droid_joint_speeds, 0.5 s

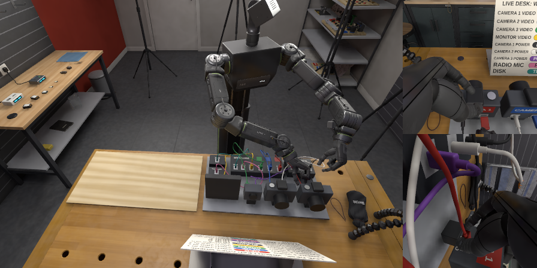R joints 71 15 -101 74 12 -37 18, 660 18 73, 72 -27 -64, 35 94 0, 8, tips 13 23 104, 13 51 106, 5 37 62, -8 34 56, -18 33 50. L joints 68 19 -52 62 67 -60 44, 693 44 223, -10 -61 -79, -99 1 12, 8, tips 12 -24 104, 13 -54 105, 6 -36 62, -8 -33 56, -18 -32 50. Torso joints 845. Base. Camera 1111 -538 925, -72 17 -68, 26 97 -4

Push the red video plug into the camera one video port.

[0.00, 0.00, 0.00, 0.00, 0.00, 0.00, 0.00, 1.00, 0.000, 0.010, 0.000, 0.001, -0.007, 0.000, 0.000, 0.000, 0.000, 0.000, 0.000, 0.000, 0.000, 0.000, 0.000, 0.00, 0.00, 0.00, 0.00, 0.00, 0.00, 0.00, 0.90, 0.000, 0.000, 0.000, 0.000, 0.000, 0.000, 0.000, 0.000, 0.000, 0.000, 0.000, 0.000, 0.000, 0.000, 0.000, 0.000, 0.000, 0.000, 0.000]
